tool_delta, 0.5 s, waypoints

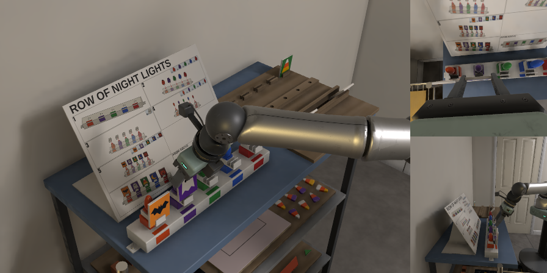R -41 696 777, -35 87 34, 69 -1 72, 57. Base. Camera 1703, 0 61 80, 100 0 0

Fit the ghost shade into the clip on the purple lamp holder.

R494500511500500501492 B500500500
